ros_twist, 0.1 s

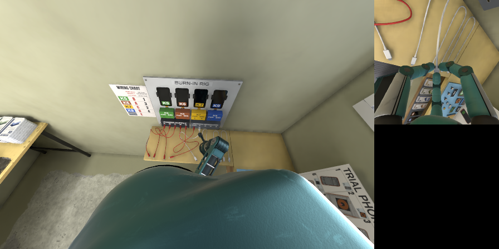R 262 -312 102, 4 -42 -91, -56 -76 33, 13, tips 0 -14 152, 12 7 151, -14 8 151. Base. Head -30 57. Camera 91 -34 855, 47 -27 -84, -49 -87 0

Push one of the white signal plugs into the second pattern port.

twist: {linear: {x: 0.061, y: -0.023, z: 0.040}, angular: {x: -0.76, y: 0.34, z: 1.19}}
gripper: {position: 0.000}
thumb: {thumb_x: 0.000, thumb_y: 0.017, thumb_z: -0.010}
index: {index_x: -0.020, index_y: -0.010, index_z: -0.016}
middle: {middle_x: 0.017, middle_y: -0.011, middle_z: -0.011}
cmd_vel: {linear: {x: 0.000, y: 0.000}, angular: {z: 0.00}}
head: {pan: 0.00, tilt: 0.00}
